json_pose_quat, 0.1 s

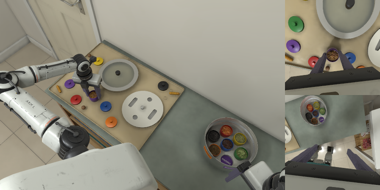R 416 -144 1155, 0 0 -100, 0 -100 0, 128. L 183 593 837, 0 0 -100, 76 -65 0, 53. Base. Camera 155 -80 1808, 22 48 -85, 89 -46 -3
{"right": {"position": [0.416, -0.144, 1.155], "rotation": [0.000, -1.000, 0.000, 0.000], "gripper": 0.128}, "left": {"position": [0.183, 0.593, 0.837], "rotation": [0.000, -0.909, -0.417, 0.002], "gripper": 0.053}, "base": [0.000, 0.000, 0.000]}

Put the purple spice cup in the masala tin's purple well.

{"left": {"position": [0.192, 0.580, 0.860], "rotation": [0.000, -0.909, -0.417, 0.001], "gripper": 0.043}}
